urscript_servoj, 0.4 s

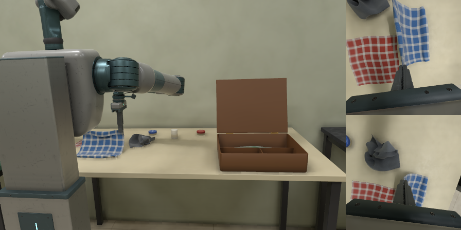R joints 77 22 -87 103 -102 90 -10, 562 -34 118, -1 2 -100, -100 -1 0, 2. L joints 87 40 -100 111 -96 79 -19, 559 188 118, 0 -1 -100, -100 -1 0, 2. Torso joints 753. Base. Camera -842 -544 535, 96 14 -23, 13 -99 -4
servoj([1.3493, 0.3769, -1.5143, 1.7907, -1.7732, 1.5686, -0.1779]) # right
rq_move(250) # right
servoj([1.5179, 0.7053, -1.7474, 1.9296, -1.6801, 1.3763, -0.3260]) # left
rq_move(250) # left
set_torso([0.753])
set_base([0.000, 0.000, 0.0000])

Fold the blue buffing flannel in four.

servoj([1.3602, 0.3661, -1.5080, 1.7401, -1.7653, 1.5681, -0.2187]) # right
rq_move(249) # right
servoj([1.5235, 0.6927, -1.7375, 1.8842, -1.6701, 1.3803, -0.3602]) # left
rq_move(249) # left
set_base([0.000, 0.000, -0.0001])
